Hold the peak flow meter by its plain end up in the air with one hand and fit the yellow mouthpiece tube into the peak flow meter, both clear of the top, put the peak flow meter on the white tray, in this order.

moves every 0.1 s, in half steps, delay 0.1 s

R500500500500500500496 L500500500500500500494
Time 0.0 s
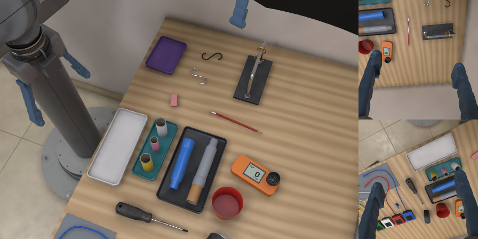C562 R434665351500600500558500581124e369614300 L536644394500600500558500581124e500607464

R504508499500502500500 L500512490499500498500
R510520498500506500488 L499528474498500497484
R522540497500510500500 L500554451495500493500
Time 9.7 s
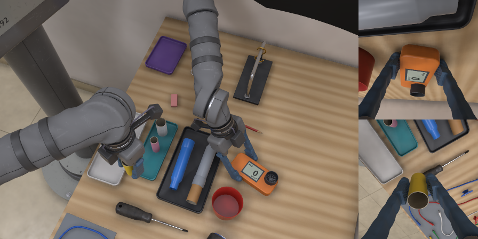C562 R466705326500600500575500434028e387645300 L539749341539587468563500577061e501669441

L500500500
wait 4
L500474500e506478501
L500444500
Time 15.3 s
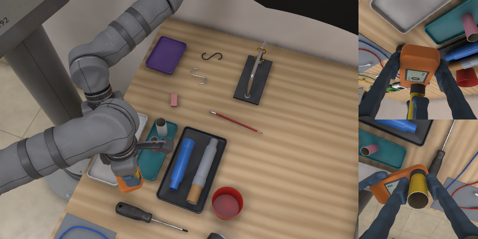C562 R466710324499600500517501401029e387652301 L457722340517587453594500534061e500652433

hold
R500502500
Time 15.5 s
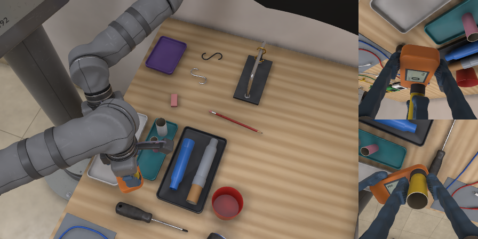C562 R466711324499600500517501401052e387652301 L457721340517586453594500534061e500652433

hold
hold
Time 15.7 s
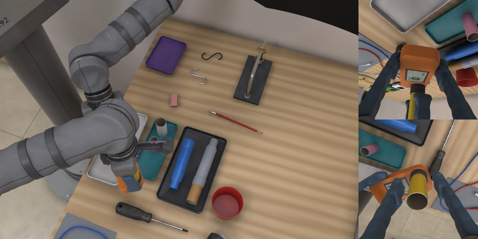C562 R466711324499600500517501401054e387652301 L457721340517586453594500534061e500652433

R500500500501500502540
R499494503506500501540 L500500500497500499500
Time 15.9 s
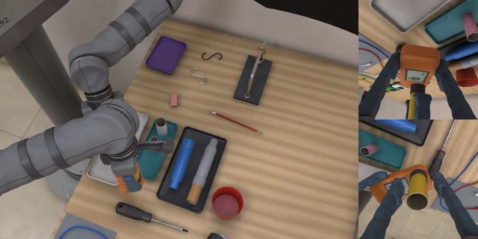C562 R466711324499600501517501401070e387652301 L457721340517586453594500534061e500652433

R499488506514500503540 L500500500493500497500
R497484509527500503531 L500500500485500496500
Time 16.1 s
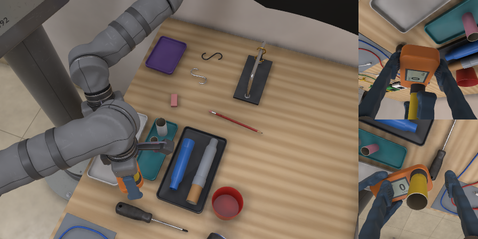C562 R466710324498600503517503401109e387652301 L457721340517586452594500534061e500652434

R495482511539502507500 L501498497477500494500
R496482512552502508500e498524501 L501498497469502494500
